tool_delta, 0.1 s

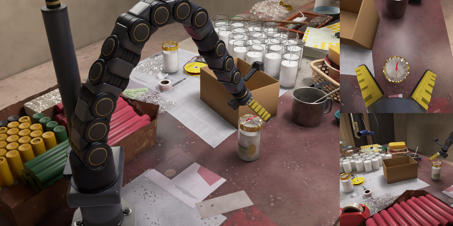R 213 627 980, 45 83 31, 57 0 -82, 88. Camera 795, -3 54 84, 100 5 0

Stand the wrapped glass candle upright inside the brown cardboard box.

R493501512500500500500
